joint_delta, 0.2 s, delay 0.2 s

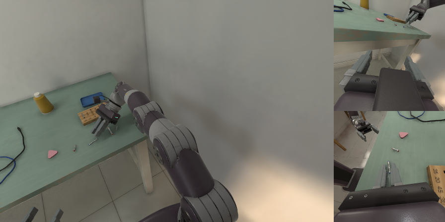R joints 3 69 24 20 -128 -92 -119, 576 -36 839, -24 79 -56, 96 29 0, 13. L joints 48 55 43 98 -85 -83 -10, 393 227 757, 77 -63 -13, -61 -78 12, 94. Torso joints 601. Camera 11 -42 1477, 58 -37 -73, -54 -84 0

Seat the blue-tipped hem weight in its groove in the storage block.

R495493510505500507499500
